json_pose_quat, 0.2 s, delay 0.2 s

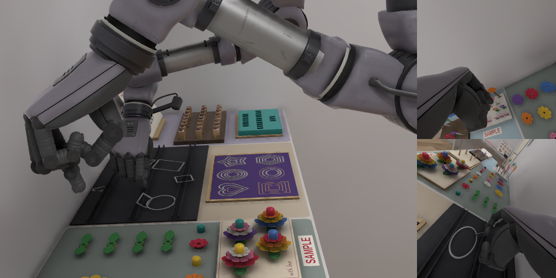R 342 -312 45, -1 -5 -100, 30 95 -5, 5, tips 15 32 108, 22 60 109, 5 43 74, -11 40 66, -27 38 59. L 394 281 283, 0 0 -100, -100 0 0, 0, tips 21 -44 80, 20 -47 125, 5 -44 74, -11 -40 66, -27 -37 59. Base. Camera 315 870 500, -9 -95 -30, -99 12 -7
{"right": {"position": [0.342, -0.312, 0.045], "rotation": [0.000, -0.149, -0.988, 0.026], "gripper": 0.005, "thumb": [0.015, 0.032, 0.108], "index": [0.022, 0.060, 0.109], "middle": [0.005, 0.043, 0.074], "ring": [-0.011, 0.040, 0.066], "little": [-0.027, 0.038, 0.059]}, "left": {"position": [0.394, 0.281, 0.283], "rotation": [0.000, 0.707, -0.707, 0.000], "gripper": 0.000, "thumb": [0.021, -0.044, 0.080], "index": [0.020, -0.047, 0.125], "middle": [0.005, -0.044, 0.074], "ring": [-0.011, -0.040, 0.066], "little": [-0.027, -0.037, 0.059]}, "base": [0.000, 0.000, 0.000]}

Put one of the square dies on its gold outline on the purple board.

{"right": {"position": [0.337, -0.292, 0.030], "rotation": [0.001, -0.116, -0.993, 0.002], "index": [0.022, 0.061, 0.110]}, "left": {"index": [0.020, -0.047, 0.124]}}
